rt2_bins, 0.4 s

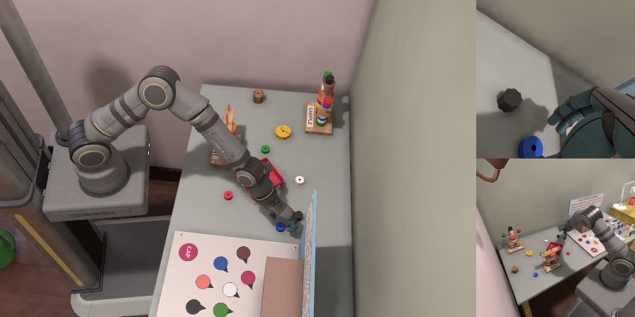R 563 -158 803, 0 0 -100, 76 -65 0, 39, tips 12 13 105, 18 65 105, 3 65 105. Base. Camera 399 -717 1961, 4 56 -83, 100 -8 -1

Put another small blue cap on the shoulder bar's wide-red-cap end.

0 128 128 108 128 128 128 161 128 132 129 128 124 128 128 125 129 128 128 128
